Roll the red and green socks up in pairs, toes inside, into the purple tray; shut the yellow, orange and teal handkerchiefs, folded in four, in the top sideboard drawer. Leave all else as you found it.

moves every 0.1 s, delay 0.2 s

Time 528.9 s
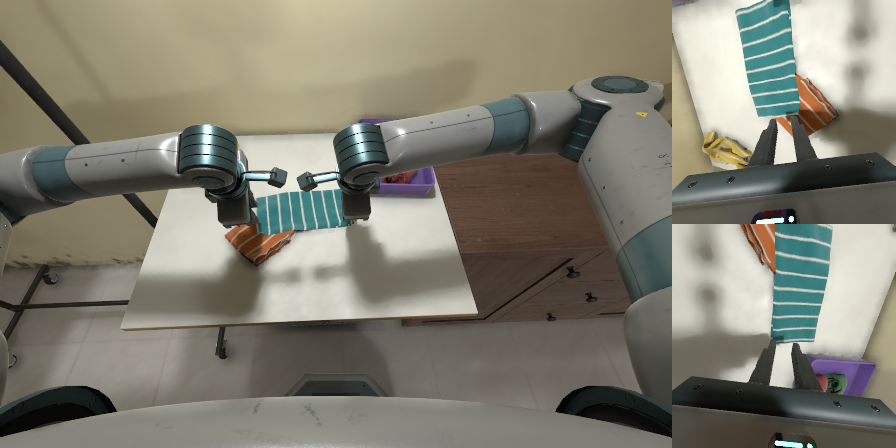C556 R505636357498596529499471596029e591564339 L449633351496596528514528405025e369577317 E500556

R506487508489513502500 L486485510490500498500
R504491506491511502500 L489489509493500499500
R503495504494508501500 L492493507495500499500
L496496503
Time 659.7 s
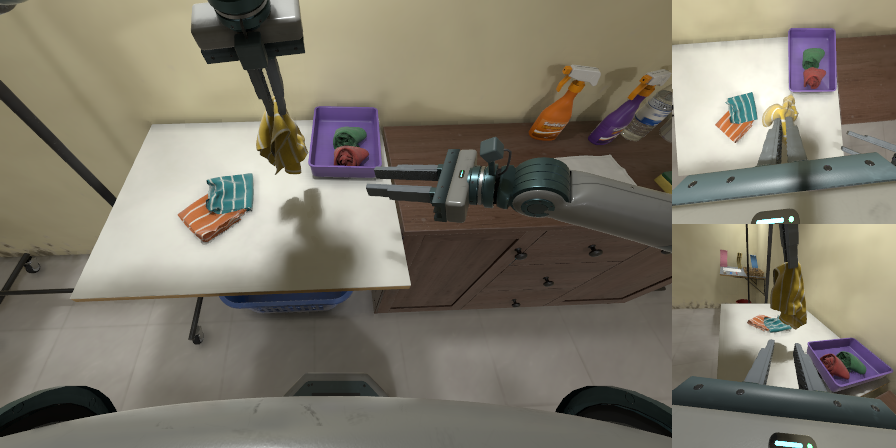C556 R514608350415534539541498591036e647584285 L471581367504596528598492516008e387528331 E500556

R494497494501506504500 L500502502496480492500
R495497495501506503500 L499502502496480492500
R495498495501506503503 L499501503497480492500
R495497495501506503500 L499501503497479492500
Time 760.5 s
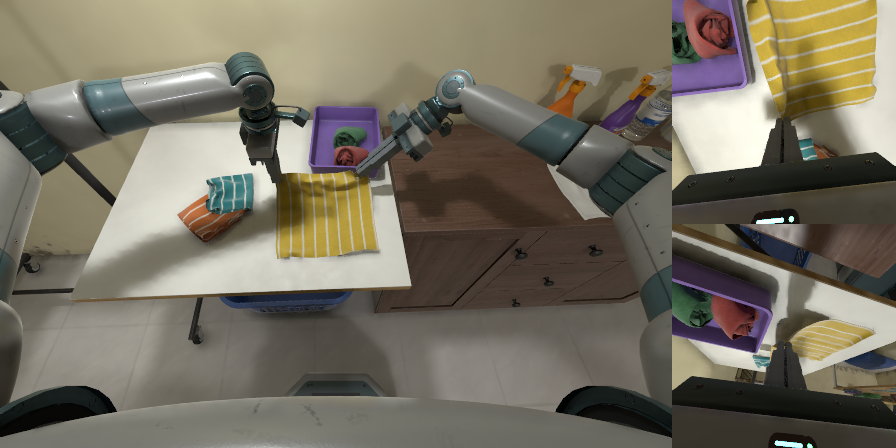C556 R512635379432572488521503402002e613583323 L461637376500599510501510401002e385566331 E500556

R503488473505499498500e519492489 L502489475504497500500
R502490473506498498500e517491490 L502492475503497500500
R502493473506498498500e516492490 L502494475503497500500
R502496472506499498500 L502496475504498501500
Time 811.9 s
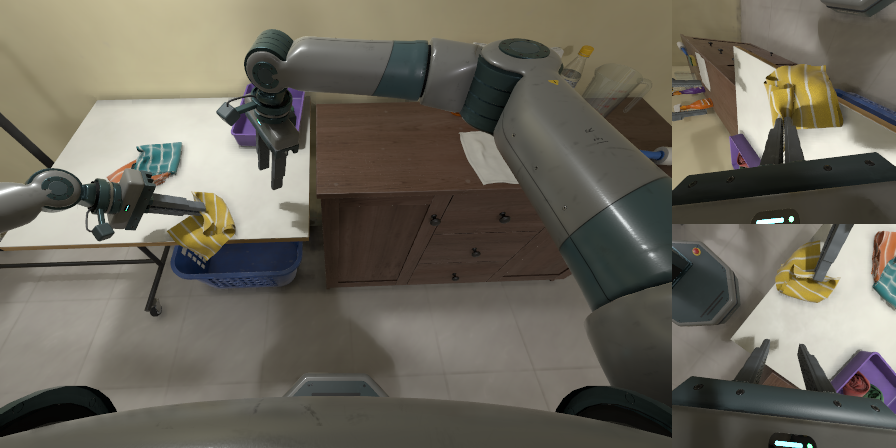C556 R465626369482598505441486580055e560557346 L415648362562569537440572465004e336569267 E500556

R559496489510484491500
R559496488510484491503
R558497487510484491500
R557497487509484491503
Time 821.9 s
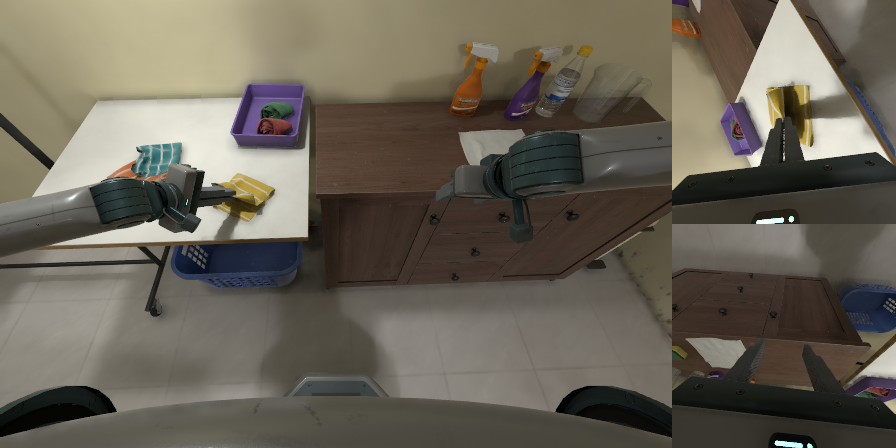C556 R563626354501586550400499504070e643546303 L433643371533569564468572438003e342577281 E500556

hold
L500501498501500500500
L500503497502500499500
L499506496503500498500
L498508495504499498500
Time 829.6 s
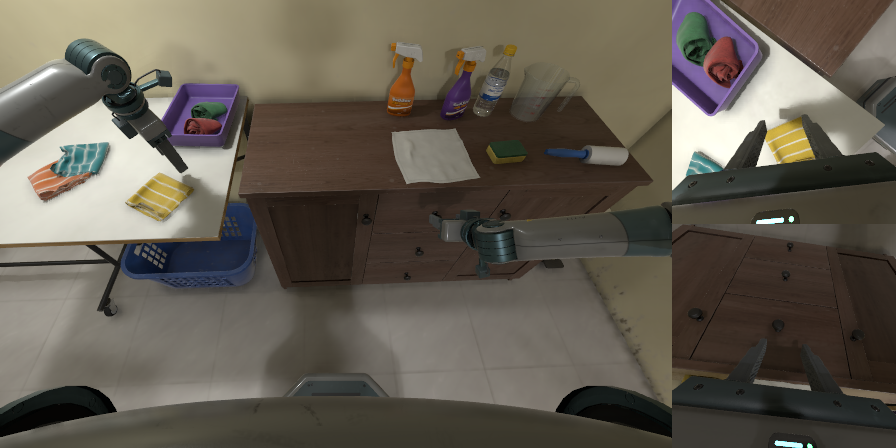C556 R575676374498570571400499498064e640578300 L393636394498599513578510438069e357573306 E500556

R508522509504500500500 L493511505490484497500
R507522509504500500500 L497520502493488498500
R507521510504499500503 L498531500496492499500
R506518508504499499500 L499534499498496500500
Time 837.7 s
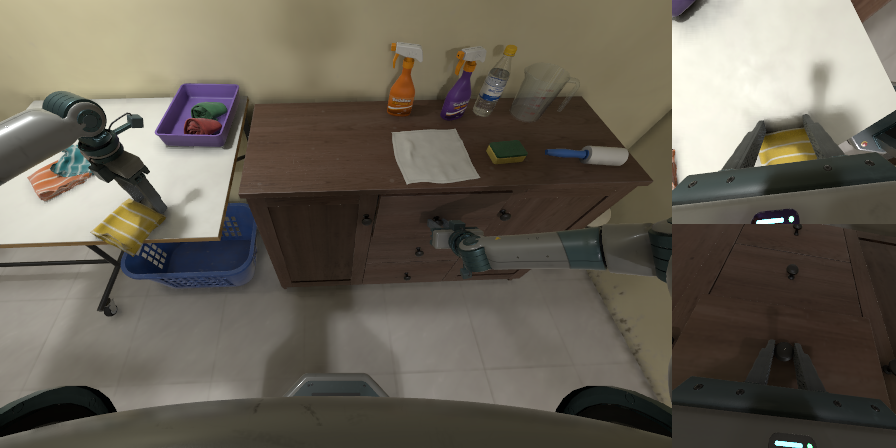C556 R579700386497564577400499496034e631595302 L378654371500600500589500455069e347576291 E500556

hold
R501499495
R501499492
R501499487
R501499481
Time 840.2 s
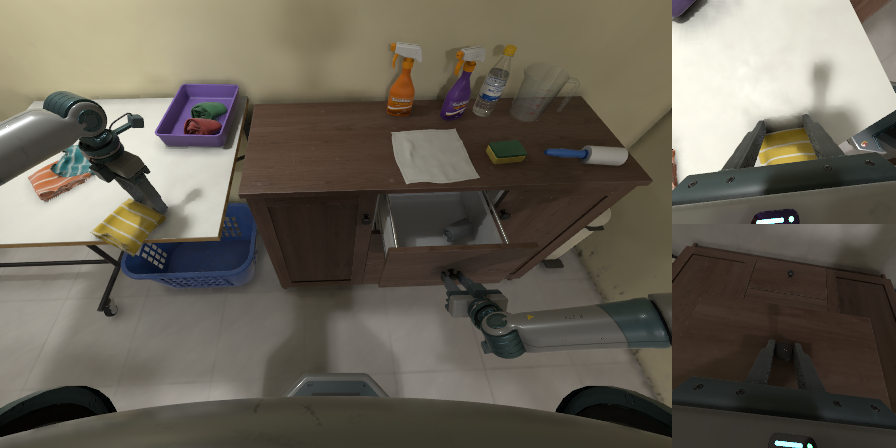C556 R580699340497564577400500497034e643598279 L377654371500600500589500455069e347576291 E500556

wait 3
R496499497
R496499494
R496499492
R496499490
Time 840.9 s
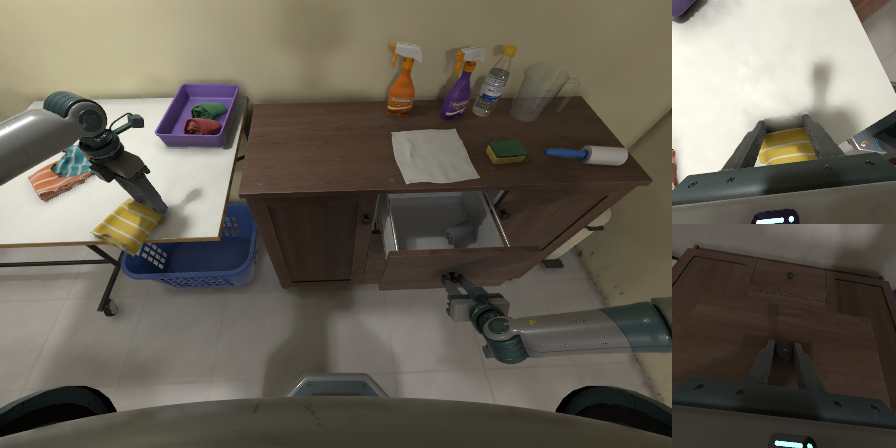C556 R580699339497564577400500496034e644599279 L377654371500600500589500455069e347576291 E500556

R496499491
R496499491
R496499491
R497499490
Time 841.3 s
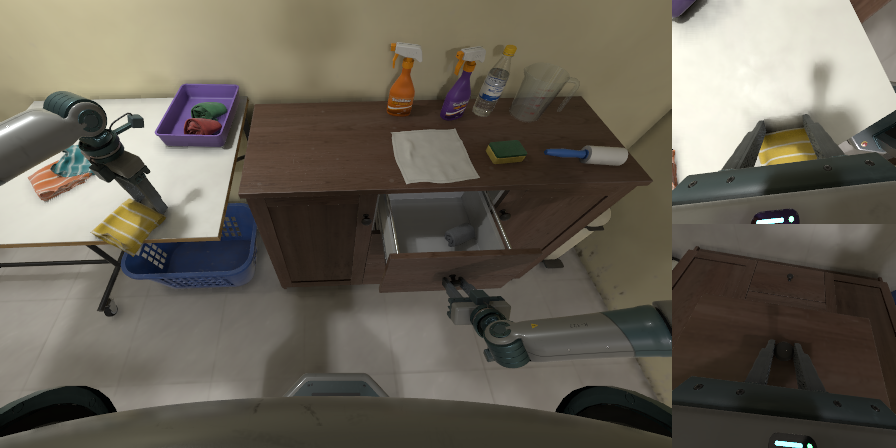C556 R580699336497564577400500496034e644599278 L377654371500600500589500455069e347576292 E500556

R497499490
R497499490
R497499491
R497499491
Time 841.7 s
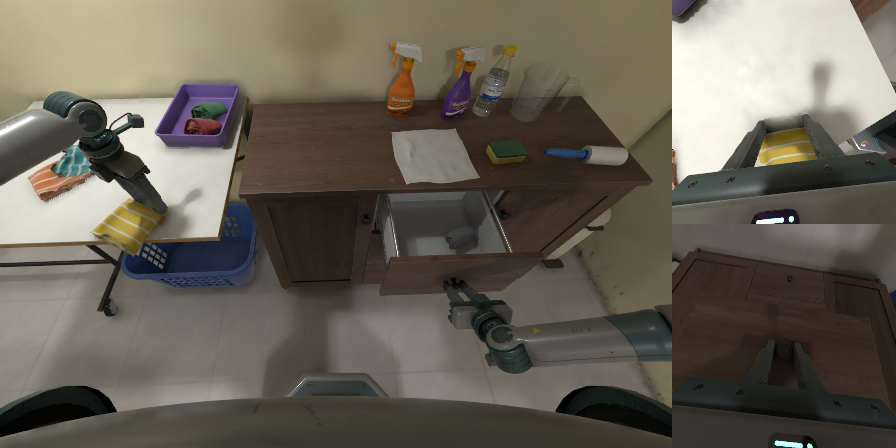C556 R580699334497564577400500496034e645599276 L377654371500600500589500455069e347576291 E500556

R497499491
R497499490500498501500
R497499490
R497499490
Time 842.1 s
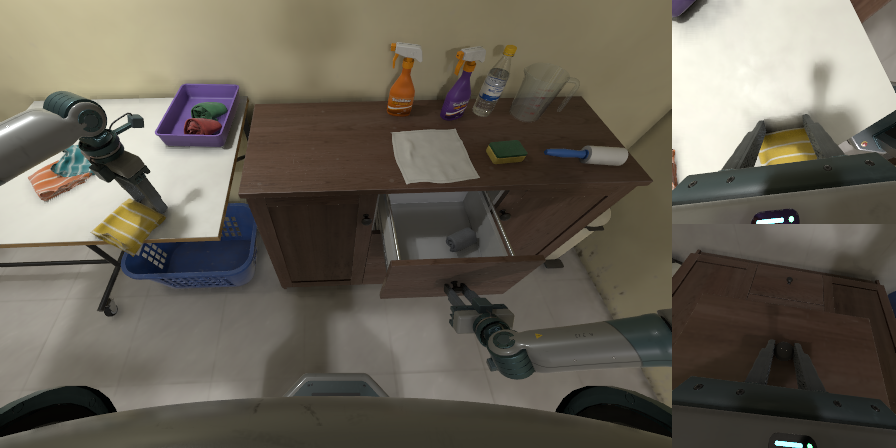C556 R580699332497564577400500496034e645599275 L377654371500600500589500455069e347576291 E500556

R497499491
R497499491
R497499491
R497499490
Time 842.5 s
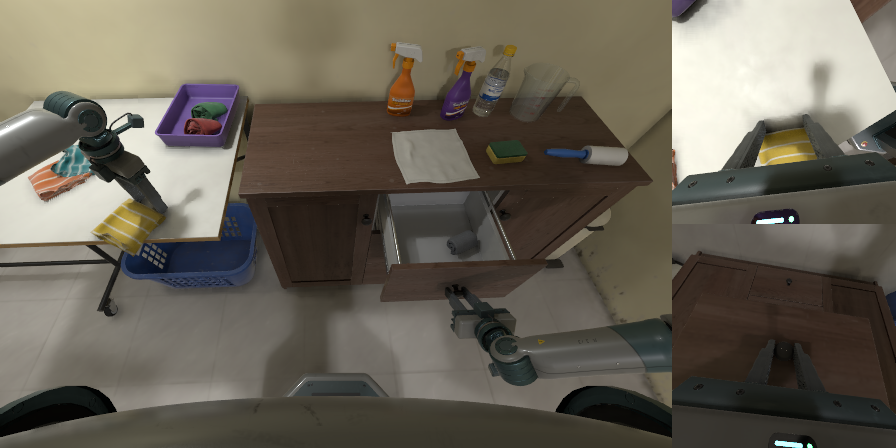C556 R580699329497564577400500496034e646599274 L377654371500600500589500455069e347576292 E500556

R497499490
R497499490
R497499490
R497499490
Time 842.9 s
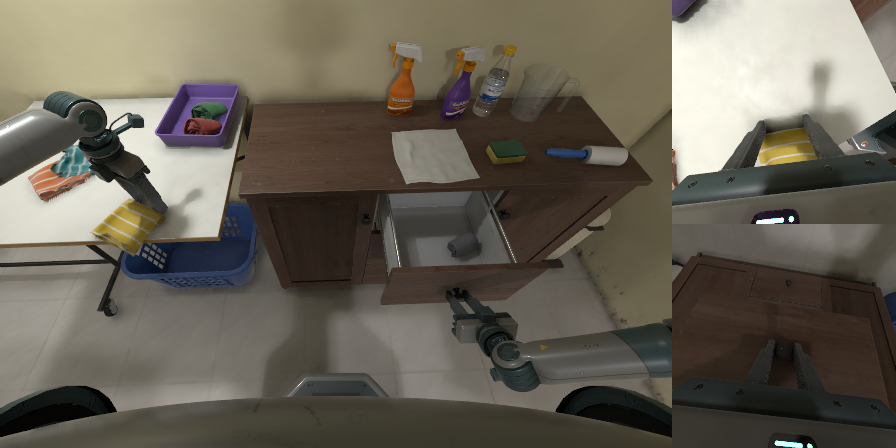C556 R580699326496564577400500496034e646599272 L377654371500600500589500455069e347576292 E500556

R497499491
R497499491
R498499491
R498499490
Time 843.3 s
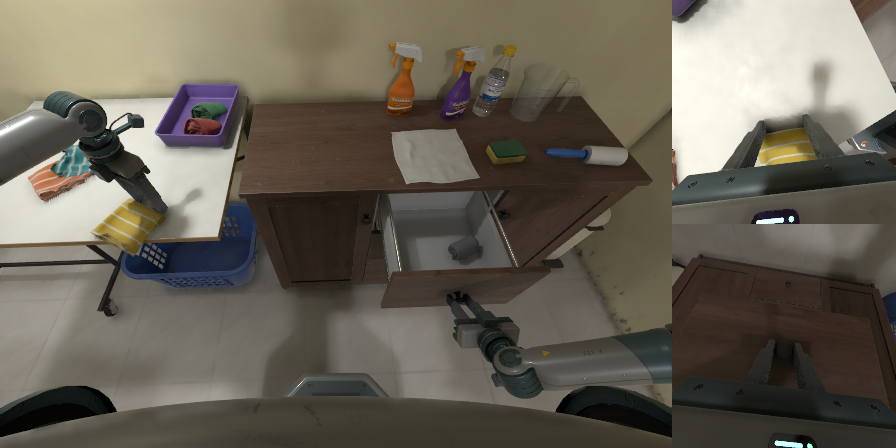C556 R581699324496564577400500496034e646600271 L377654371500600500589500455069e347576292 E500556

R498499490e501499501
R498499490
R498499491
R498499491
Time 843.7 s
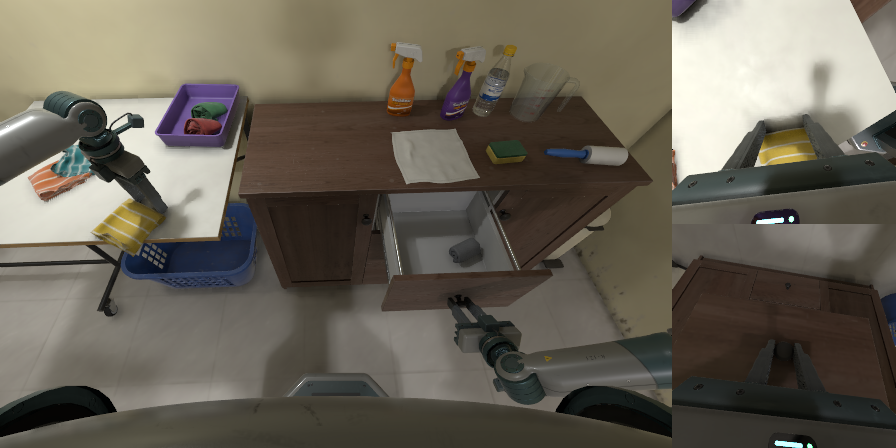C556 R581699321496564577400500495034e646600271 L377653371500600500589500455069e347576292 E500556

R498499491
R498499490
R498499490
R498499490
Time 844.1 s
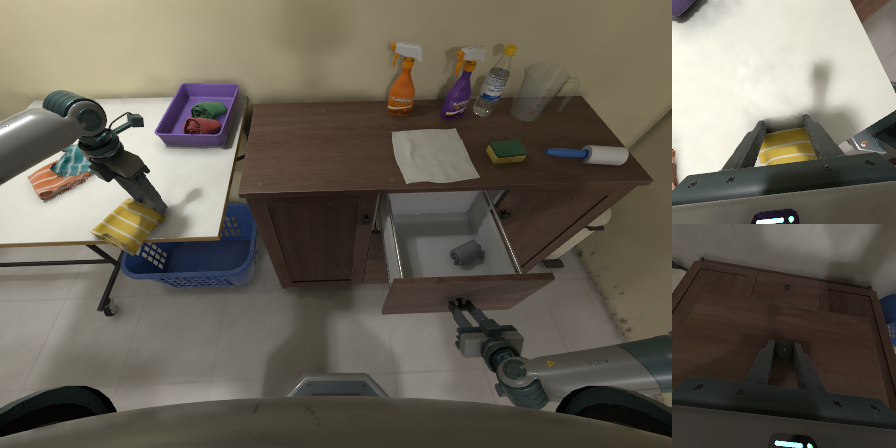C556 R581699319496564577400500495034e647600270 L377653371500600500589500455069e347576292 E500556

R498499490
R498499491
R498499491
R498499491
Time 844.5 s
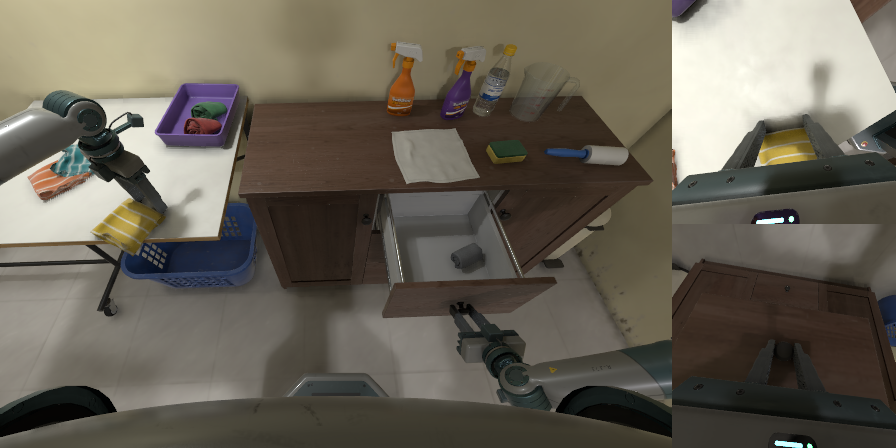C556 R581699316496564577400500495034e647600269 L377653371500600500589500455069e347576292 E500556

R498499492
hold
hold
R498499493
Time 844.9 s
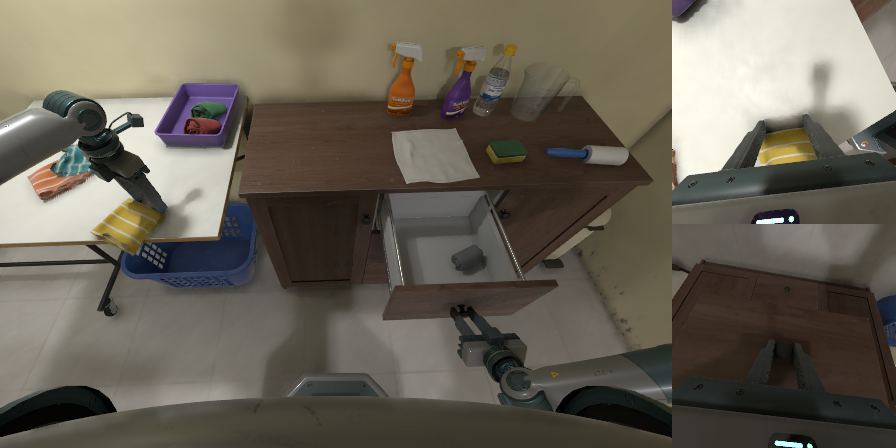C556 R581699315496564577400499495034e647600268 L377653371500600500589500455069e347576291 E500556

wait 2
R498499494499499500515 L501498500
R498499494499499500518 L501498501
L502496502
R500499499500499500503 L502494502
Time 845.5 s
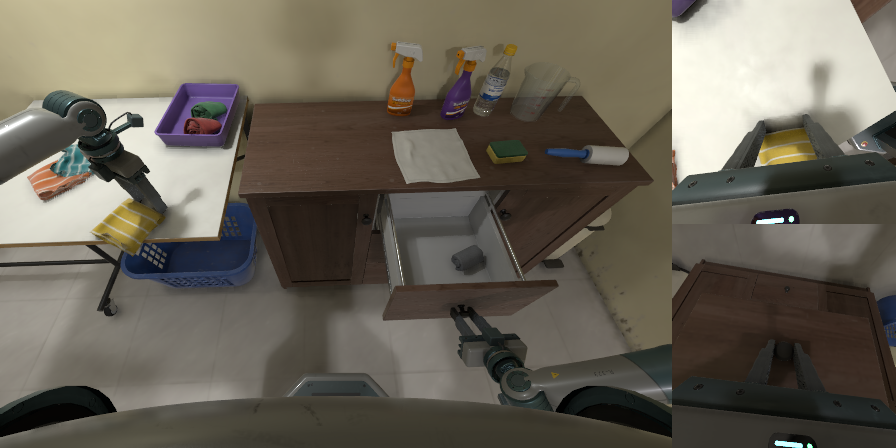C556 R581699314496564576400499495052e647600268 L378653371500600500589500455069e347576292 E500556

R500496495 L501491502
R501490488500500500506 L501486501
R504479480498500500500 L500476499501501500500
R509470478497500501500 L500467498502502501505
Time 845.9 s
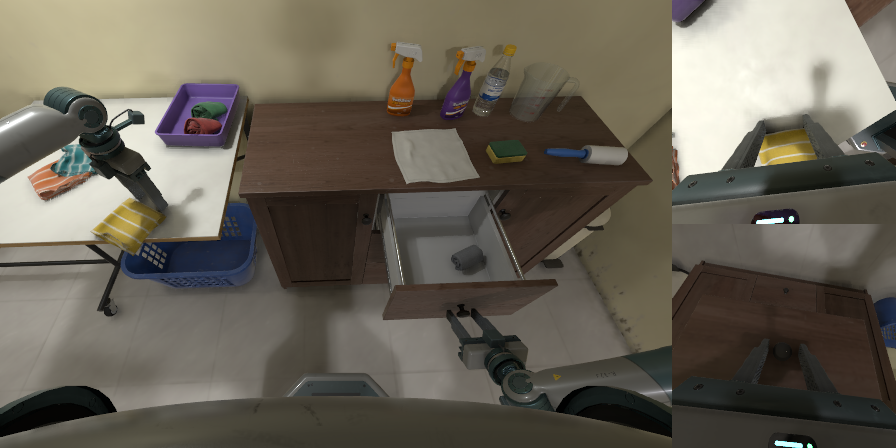C556 R581698313495565576400499494061e648599267 L378651372500600500589500455069e348576293 E500556

R518466480496500502500 L498469497506505503500
R525466484495499502503 L498478495510509504497
R531467488495499502500 L496487489514511505500
R533468491495499502500 L496491483515512505500
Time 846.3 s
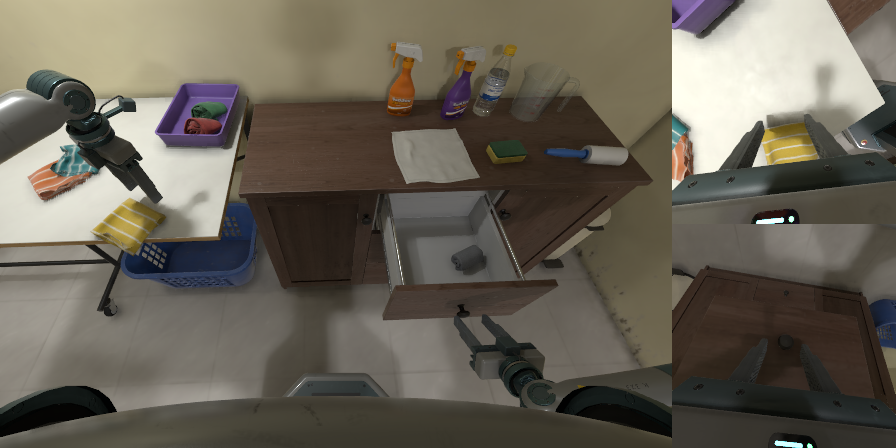C556 R585689306495568573400498494064e655588260 L378642372498600505587504451074e345572290 E500556

R535468493495500503500 L495492478515513506500
R535468494494500502500 L495492474515513506500
R533466497493500502500 L496493471515513506500
R531465500493500501503 L496494469515512505503
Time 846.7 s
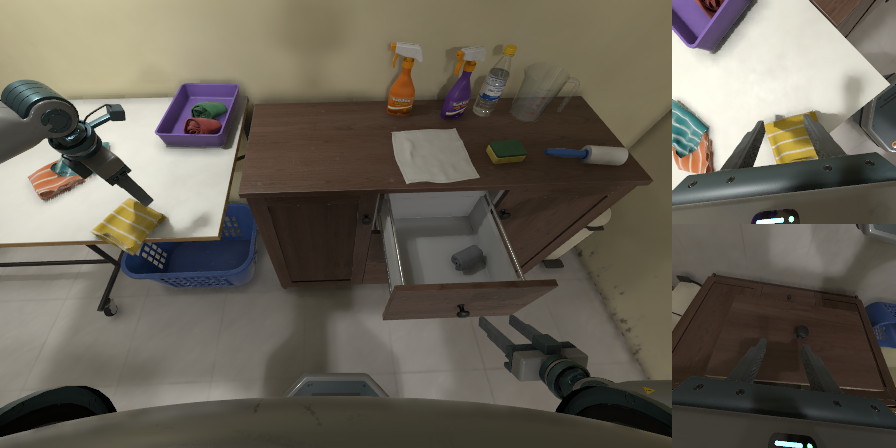C556 R596677303492572569400495494064e662567248 L376639366493597523578520441072e337568275 E500556

R529465505493500501500 L497495469515513505500
R528466511493500501503 L497496469515513506503
R527466517493501501500 L499497470515512507500
R525466521493501501500 L500498471514510509503
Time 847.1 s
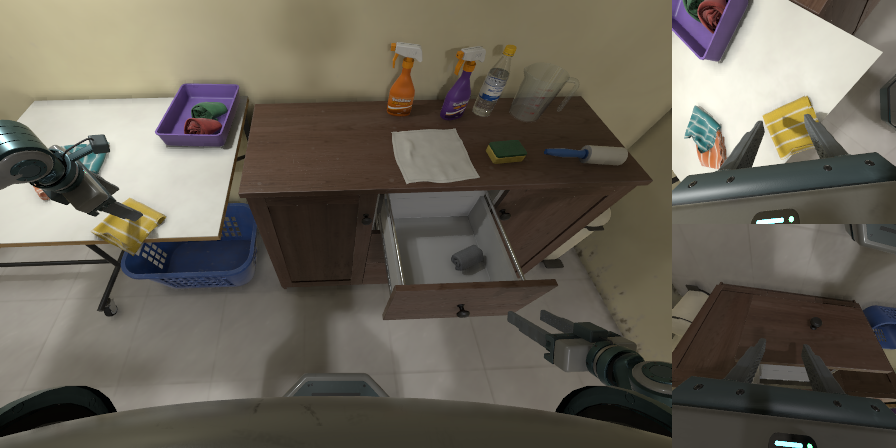C556 R607666304491578562400493495068e664549234 L375637356491590542567537435078e332560258 E500556

R522467525493501500500e498475488 L501499470514509511500
R519467527492501500500 L502501469514509512500
R513467529492501500500 L503503467514509512503
R508467530492501500504 L505504467514509512506
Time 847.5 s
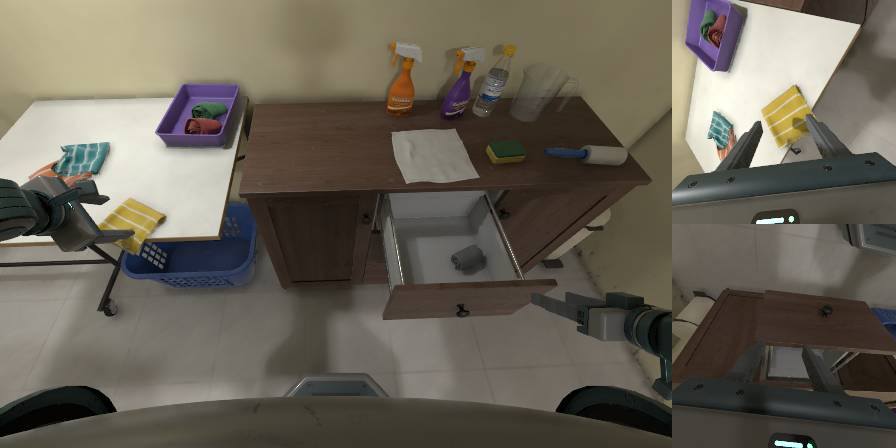C556 R616655312492583555400492496068e663540229 L374637346487580558553555436081e330553246 E500556

R503468532493500500500 L505505470514508513500
R501469533493500500500 L505506473514508513500
R500471534494500500500 L505509478514508513500
R499472536494500499500 L505513482514507513503
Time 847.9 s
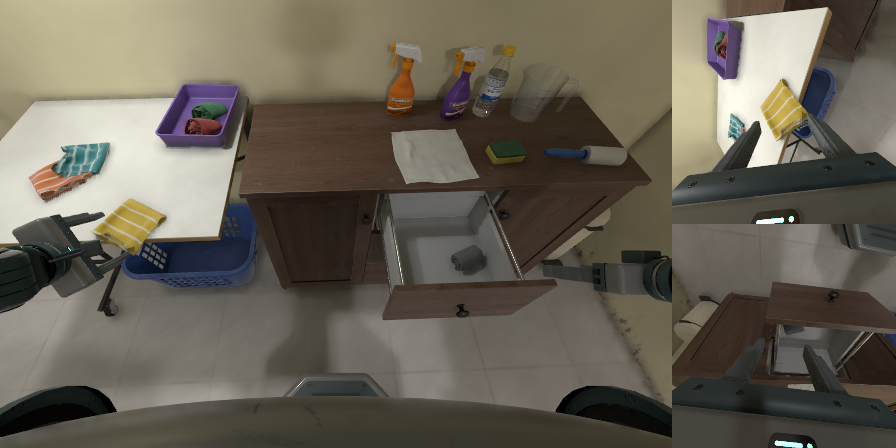C556 R619643323492588547400492498072e663537233 L376639335482567572537573442087e330551242 E500556

R499474537494500499500 L505522486514506513500
R499476537494500499503 L504530489513505513500
R499480532495500499500 L504531492511504511500
R498485525497500500494 L504525494508503508500
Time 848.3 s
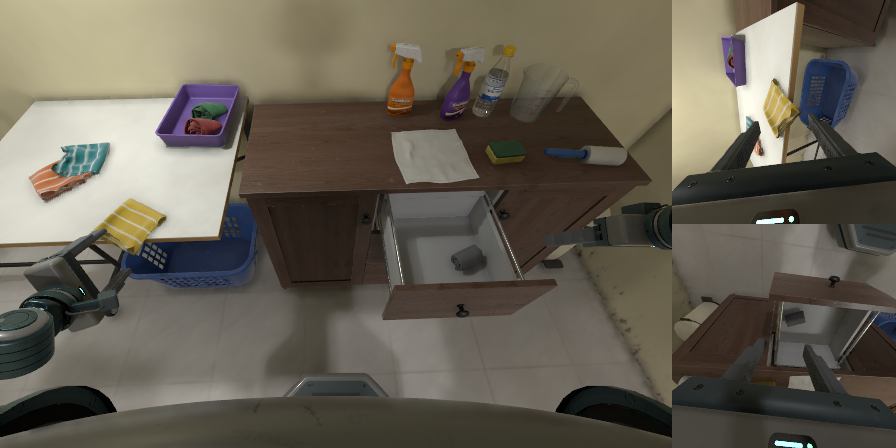C556 R619633338493592539400493498076e664545241 L377646329479549585518587454090e330561246 E500556

R499490514 L502515496505502505500
R500495506
R501498501500500499500
R500499499
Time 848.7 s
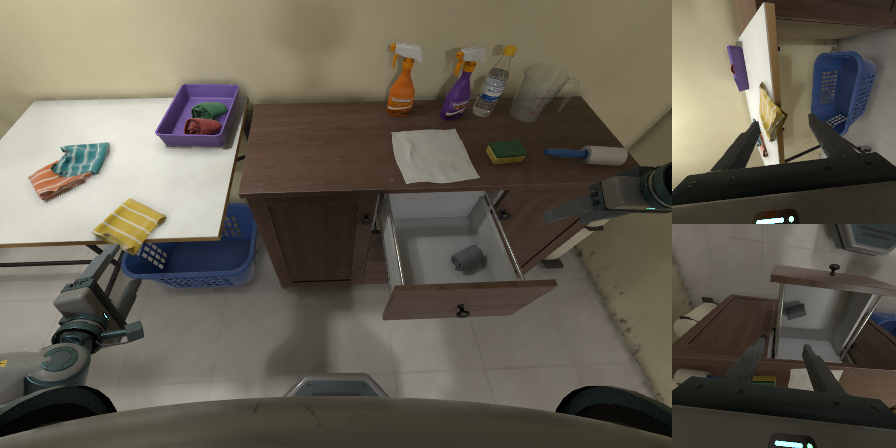C556 R619629344493593536400493499070e664551246 L378653327478541589510591460090e332570248 E500556

hold
hold
hold
hold
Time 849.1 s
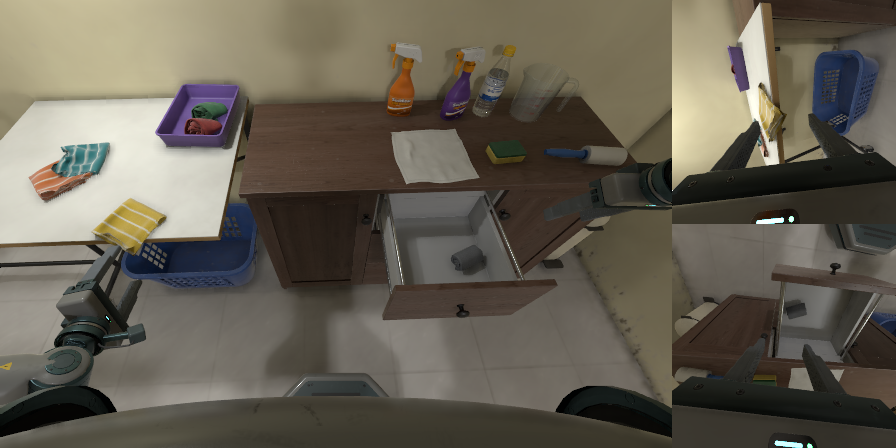C556 R619629344494593536400494499070e664552247 L378653327478541589510591461090e332570248 E500556

L500499499
hold
R500500499 L499500500
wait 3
L499499503
L498499507500499500503
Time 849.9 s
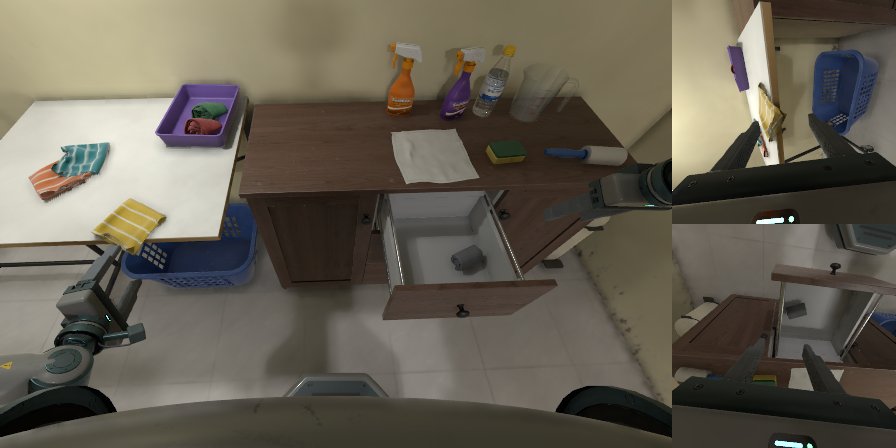C556 R619629344494593536400494498070e664552247 L378653328478541589510591461090e332570248 E500556

L496499514
R500499499 L495499519500499500495
L494499522
L494499522500499500485
